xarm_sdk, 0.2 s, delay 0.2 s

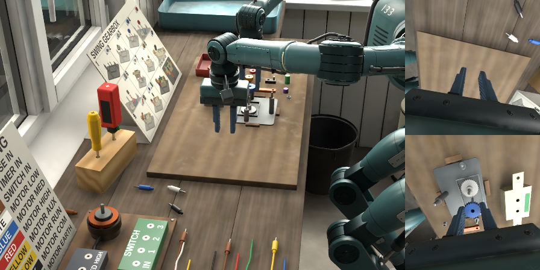R 468 -11 92, 0 1 -100, 100 -1 0, 31. L 493 304 142, -1 0 -100, 100 -1 -1, 27. Base. Camera 288 1635 973, 16 -83 -54, -98 -18 -2
right.set_servo_cartesian([468.2, -10.7, 91.9, -179.9, -0.3, 89.5])
right.set_gripper_position(238)
left.set_servo_cartesian([493.0, 304.1, 141.8, -179.6, -0.1, 89.4])
left.set_gripper_position(207)
base.move(0.0, 0.0, 0.0)

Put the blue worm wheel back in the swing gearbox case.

right.set_servo_cartesian([468.2, -10.4, 47.3, -179.9, -0.2, 89.5])
right.set_gripper_position(1)
left.set_servo_cartesian([493.1, 304.1, 141.7, -179.4, -0.1, 89.4])
base.move(-0.1, 0.0, 0.0)
